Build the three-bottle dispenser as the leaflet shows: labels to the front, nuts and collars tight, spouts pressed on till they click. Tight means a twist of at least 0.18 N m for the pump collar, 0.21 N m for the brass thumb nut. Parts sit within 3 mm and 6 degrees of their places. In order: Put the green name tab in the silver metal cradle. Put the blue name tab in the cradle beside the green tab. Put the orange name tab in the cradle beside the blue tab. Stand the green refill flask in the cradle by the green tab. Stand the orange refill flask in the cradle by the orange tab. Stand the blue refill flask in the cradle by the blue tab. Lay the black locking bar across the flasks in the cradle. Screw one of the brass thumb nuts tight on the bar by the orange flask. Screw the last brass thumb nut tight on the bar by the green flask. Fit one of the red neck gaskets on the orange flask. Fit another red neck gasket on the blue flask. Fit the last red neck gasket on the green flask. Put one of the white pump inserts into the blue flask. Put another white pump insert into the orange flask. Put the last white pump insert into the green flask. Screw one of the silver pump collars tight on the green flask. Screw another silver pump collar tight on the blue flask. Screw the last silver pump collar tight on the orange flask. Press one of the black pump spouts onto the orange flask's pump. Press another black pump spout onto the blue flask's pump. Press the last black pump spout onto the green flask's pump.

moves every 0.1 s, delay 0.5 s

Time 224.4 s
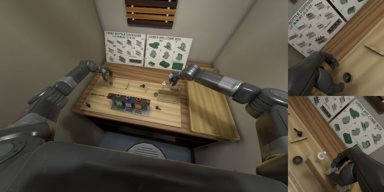C555 R554636372500600500481500598009t515534624i524558625m506556626r490541566l478539559e607571287 L424648399500600500462500408048t515484624i524422625m506422625r490460566l479461559e402586302

R500493498t501515494i498493497m500493496l501501497
R500482498r500500497
R501467499t501514495i498491497m499492497r500500497l501500498
R501455499l500500498
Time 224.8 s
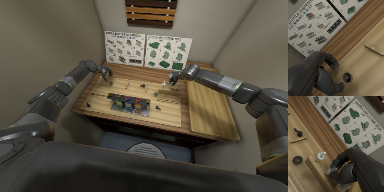C555 R554636372500600500481500598005t515535625i524556626m506554626r490541566l478539559e607571287 L424648399500600500462500408048t515484624i524422625m506422625r490460566l479461559e402586302

R494449496r500500497l500500498
R483450491500498500500
R468457485500495500500t501515495m500495497r500501497l500501498
R455464480500493500500 L500499499
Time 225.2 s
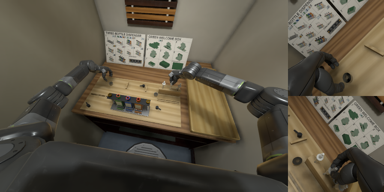C555 R554630371500600500481500598003t515537624i524556625m507554625r490541562l479540556e609568287 L424648399500600500462500408048t515484624i524422625m506422625r490460566l479461559e402586301

R446472476499492500500
R442477475499492500500r500501498l500501498
R441479474500492500500
R440481473500491500500
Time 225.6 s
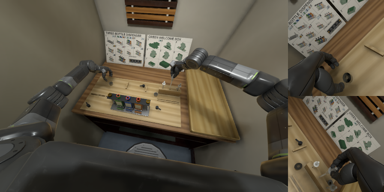C555 R548610369500600501478499598002t515537624i523556626m506552625r490541559l479540554e609559288 L424648399500600500462500408048t515484624i524422625m506422625r490460566l479461559e401586302

R439480472500491500500
R439481472500491500500
R440482473500491500500
R441485473500491500500
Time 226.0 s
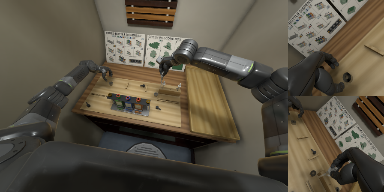C555 R524600359500600500467500594002t516537624i523556626m506552625r490542556l478542551e601555295 L424648399500600500462500408048t515484624i524422625m506422625r490460566l479461559e402586302

R445491475500492500500
R448500476500493501500
R460509481500494501500
R475517487
